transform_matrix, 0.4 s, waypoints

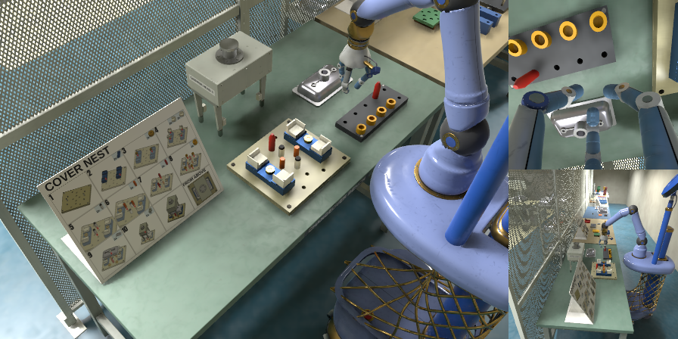R 453 -92 136, 0 1 -100, 70 71 1, 30, tips 0 -23 146, 20 12 146, -20 11 146. Base. Camera -167 977 1146, 45 -47 -76, -72 -70 0
matrix: -0.710 0.705 -0.002 0.453 0.705 0.710 0.011 -0.092 0.009 0.006 -1.000 0.136; gripper: 0.030; thumb: 0.000 -0.023 0.146; index: 0.020 0.012 0.146; middle: -0.020 0.011 0.146
base: 0.000 0.000 0.000

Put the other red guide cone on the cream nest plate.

matrix: -0.702 0.712 -0.005 0.431 0.712 0.702 0.002 -0.196 0.005 -0.002 -1.000 0.128; gripper: 0.031; index: 0.021 0.012 0.146
